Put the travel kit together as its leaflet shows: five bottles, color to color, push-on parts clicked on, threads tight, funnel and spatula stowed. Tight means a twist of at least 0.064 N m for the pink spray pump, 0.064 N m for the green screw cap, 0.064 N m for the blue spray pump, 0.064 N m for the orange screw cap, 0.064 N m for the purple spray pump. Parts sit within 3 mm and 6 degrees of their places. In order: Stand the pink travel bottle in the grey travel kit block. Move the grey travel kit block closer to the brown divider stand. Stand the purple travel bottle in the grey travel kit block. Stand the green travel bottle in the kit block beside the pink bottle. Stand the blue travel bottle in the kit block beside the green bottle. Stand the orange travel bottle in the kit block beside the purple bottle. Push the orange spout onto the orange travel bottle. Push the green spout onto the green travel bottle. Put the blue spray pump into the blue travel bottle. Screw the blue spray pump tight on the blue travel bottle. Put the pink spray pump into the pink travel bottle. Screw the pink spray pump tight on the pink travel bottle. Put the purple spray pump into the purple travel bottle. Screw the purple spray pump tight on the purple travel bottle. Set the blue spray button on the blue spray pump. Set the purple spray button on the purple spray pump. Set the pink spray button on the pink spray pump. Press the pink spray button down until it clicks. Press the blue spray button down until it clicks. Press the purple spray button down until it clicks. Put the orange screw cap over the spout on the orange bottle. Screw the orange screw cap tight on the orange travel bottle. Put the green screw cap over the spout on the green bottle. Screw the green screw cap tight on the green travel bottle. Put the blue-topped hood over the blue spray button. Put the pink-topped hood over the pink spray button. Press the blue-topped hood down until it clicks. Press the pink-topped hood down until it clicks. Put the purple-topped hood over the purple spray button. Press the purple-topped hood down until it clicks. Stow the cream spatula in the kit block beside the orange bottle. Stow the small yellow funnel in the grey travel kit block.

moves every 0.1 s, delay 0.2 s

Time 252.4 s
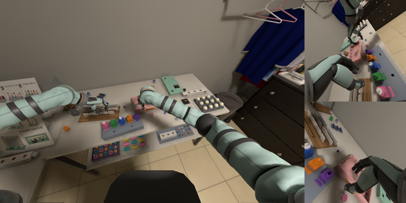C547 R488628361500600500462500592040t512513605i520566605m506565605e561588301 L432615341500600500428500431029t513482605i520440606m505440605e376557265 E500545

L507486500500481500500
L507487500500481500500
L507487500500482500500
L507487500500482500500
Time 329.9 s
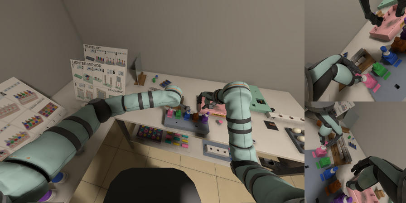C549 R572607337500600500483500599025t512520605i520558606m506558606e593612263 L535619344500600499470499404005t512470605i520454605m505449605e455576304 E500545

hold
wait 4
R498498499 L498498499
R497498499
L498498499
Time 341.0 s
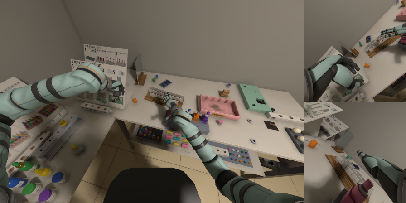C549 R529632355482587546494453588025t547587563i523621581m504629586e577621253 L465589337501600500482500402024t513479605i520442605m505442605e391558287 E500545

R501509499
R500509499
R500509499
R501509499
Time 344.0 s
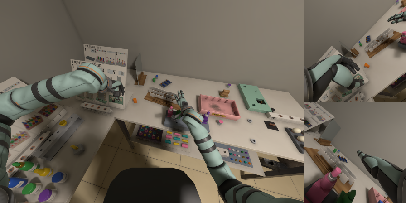C549 R549626352492587549514453587025t547587563i523621581m504629586e578623246 L465589337501600500482500402024t513479605i520442605m505442605e391558287 E500545

R511513498
R504512499
R501507499
hold
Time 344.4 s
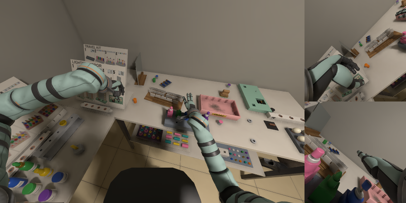C549 R559630350499587549525453584025t547587563i523621581m504629586e578624242 L465589337501600500482500402024t513479605i520442605m505442605e391558287 E500545

hold
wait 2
R499504500
R498510500
R499511500
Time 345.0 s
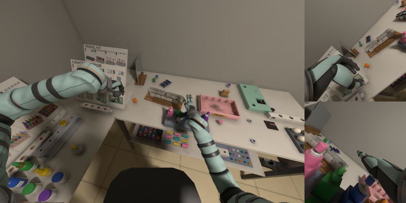C549 R559632350499587549525453585025t547587563i523621581m504629586e578624241 L465589337501600500482500402024t513479605i520442605m505442605e391558287 E500545

R499509500
R500509499
R500510499e502499500
R500512499e505499500
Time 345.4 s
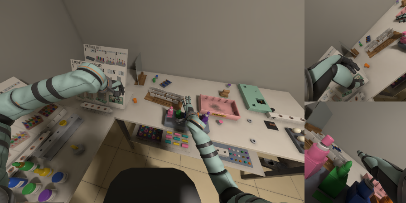C549 R559637351499587549525453584025t547587563i523621581m504629586e578624240 L465589337501600500482500402024t513479605i520442605m505442605e391558287 E500545

R500514500e505499500
R500513501e502500499
R501508500501501500500e499501498
R501503500
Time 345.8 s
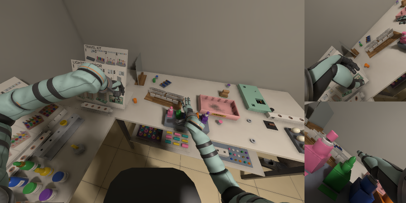C549 R559639351499588548524453585025t547587563i523621581m504629586e580624242 L465589337501600500482501402024t513479605i520442605m505442605e392558288 E500545

R501496501
R501490501
R500484500
R500482498
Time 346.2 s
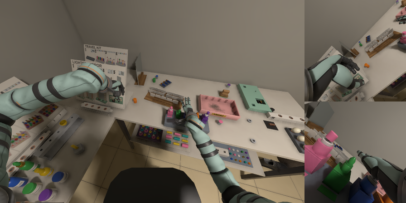C549 R559639351499588547525455586025t547587563i523621581m504629586e580623242 L465589337501600500482500402024t513479605i520442605m505442605e392558287 E500545

R500485498
R500491498
hold
hold
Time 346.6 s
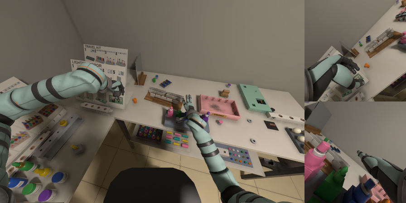C549 R559632351499587549525453585025t547587563i523621581m504629586e579623242 L465589337501600500482500402024t513479605i520442605m505442605e391558287 E500545

hold
hold
hold
hold
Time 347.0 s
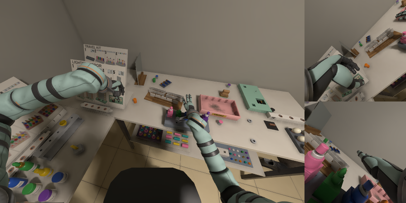C549 R559632351499587549525453585025t547587563i523621581m504629586e579624242 L465589337501600500482500402024t513479605i520442605m505442605e391558287 E500545

R502491499
R506483498
R518484496e515496500
R531489493e526494494
R543494490e533492488
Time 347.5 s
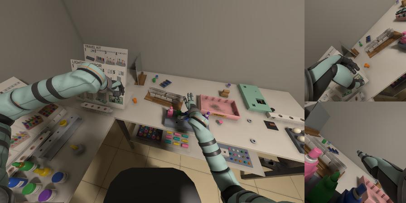C549 R561628350499587549525453585025t547587563i523621581m504629586e580623242 L465589337501600500482500402024t513479605i520442605m505442605e391558287 E500545

R547498489e536490484
R542504490
R531508492
R517512496
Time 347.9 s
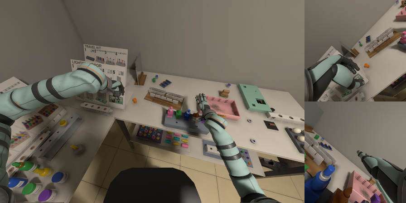C549 R579626346499587549525453585025t547587563i523621581m504629586e593620237 L465589337501600500482500402024t513479605i520442605m505442605e391558287 E500545

R506514498
R500508499500500500500
hold
hold
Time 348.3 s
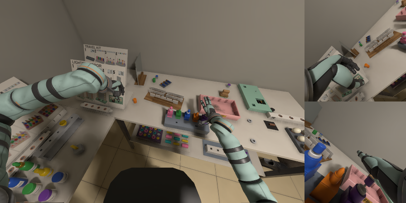C549 R586632345499587549525453585025t547587563i523621581m504629586e599618233 L465589337501600500482500402024t513479605i520442605m505442605e391558287 E500545

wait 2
R499504499
R499510499
R499511500
R500510500
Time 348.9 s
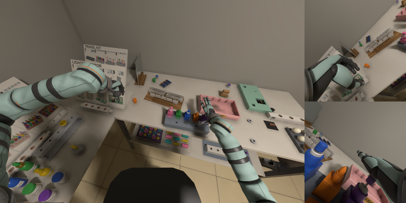C549 R585634345499587549525453585025t547587563i523621581m504629586e597618232 L465589337501600500482500402024t513479605i520442605m505442605e391558287 E500545

R500508499
R499510499
R499513500
R499515500
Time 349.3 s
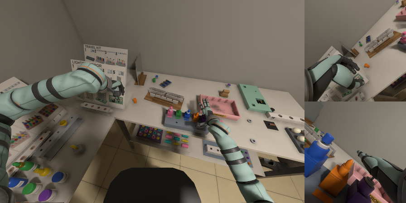C549 R585637345499587549525453585025t547587563i523621581m504629586e597619232 L465589337501600500482500402024t513479605i520442605m505442605e391558287 E500545

hold
R500509500
R500503501
R500497501
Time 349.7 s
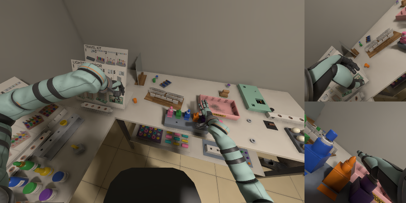C549 R585639346499588547524455586025t547587563i523621581m504629586e598618233 L465589337501600500482501402024t513479605i520442605m505442605e392558288 E500545

R500490501
R500484500
R500483498 L500498498500499500500
R500485498
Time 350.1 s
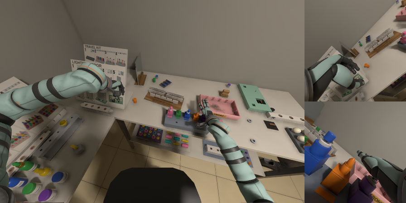C549 R585638345499588548525454585025t547587563i523621581m504629586e597618233 L465589337500600500482500402024t513479605i520442605m505442605e391558287 E500545

L500498498
R500496499
hold
hold
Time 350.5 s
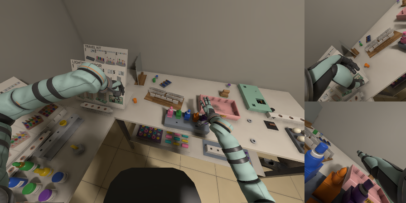C549 R585632345499587549525453585025t547587563i523621581m504629586e598618233 L465589337500600500483500401024t513479605i520442605m505442605e391558287 E500545

R500499499
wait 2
R500504499
R500510500
R500511500e500500499
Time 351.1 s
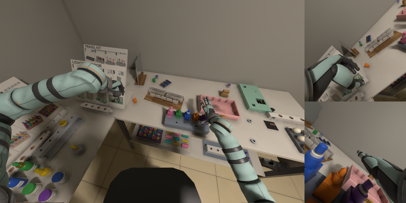C549 R585632345499587549525453585025t547587563i523621581m504629586e597618233 L465589337500600500483500401024t513479605i520442605m505442605e391558287 E500545

R500510499
R500509499
R500509499
R500508499
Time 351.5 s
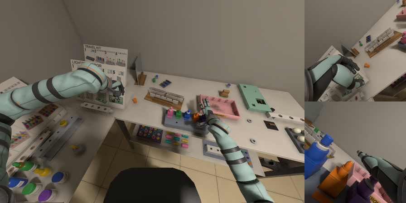C549 R585637345499587549525453585025t547587563i523621581m504629586e597618232 L465589337500600500483500401024t513479605i520442605m505442605e391558287 E500545

R500510499
R500511500
R501509500
R501504500
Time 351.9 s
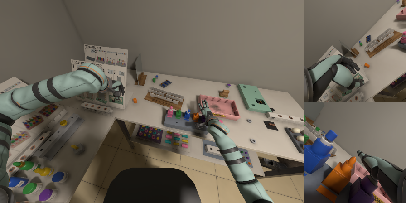C549 R585639346499588548525453585025t547587563i523621581m504629586e597619233 L465589337501600500483500401024t513479605i520442605m505442605e392558288 E500545

R501497501
R501490501
R500484500
R500482498
